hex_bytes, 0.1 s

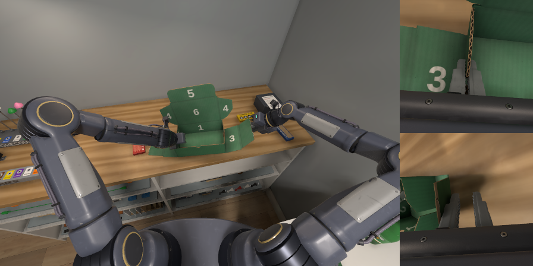R 229 578 503, -51 81 29, 84 54 -3, 19. L -105 653 497, 18 81 56, 98 -21 -2, 3. Base. Head 0 50. Camera 673, 0 77 64, 100 0 0

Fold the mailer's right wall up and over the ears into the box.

7EA7EF83885B7FC81977980080480085A806842FFD800800800800800
